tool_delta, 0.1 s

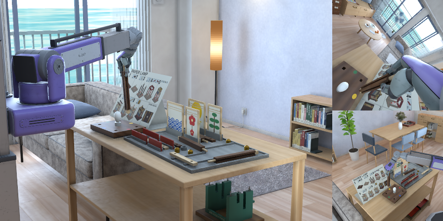R -211 334 2462, 10 99 10, -58 -2 82, 18, tips 15 30 122, 24 63 123, 6 63 123, -8 29 68, -17 31 61. Base. Camera 1399, 0 21 98, 100 1 0

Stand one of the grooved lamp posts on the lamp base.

R507540519500502499485t501506498i499497499m500497499r500500499l501500500 B500500500
